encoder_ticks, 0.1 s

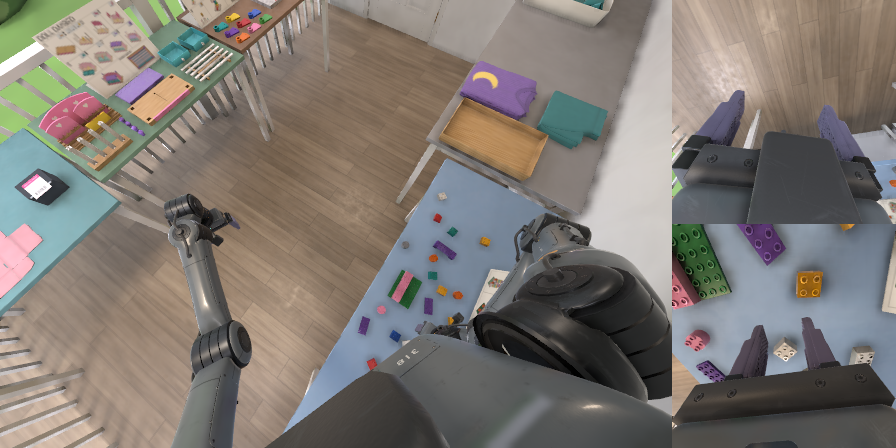R joints 9 54 -124 113 33 -56 -30, -61 -242 838, 0 0 -100, -93 -37 0, 44. L joints 32 -3 -4 61 -3 -93 8, 607 188 980, 0 0 -100, 0 -100 0, 94. Torso joints 707. Base. Camera 205 -28 1732, 27 -17 -95, -53 -85 0
2153,2662,640,3331,2426,1414,1705,44,2414,2014,1998,2740,2013,988,2143,94,707,0,0,2048

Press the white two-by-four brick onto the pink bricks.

2055,2598,642,3279,2570,1412,1614,44,2414,2014,1998,2742,2013,986,2144,94,706,0,0,2048
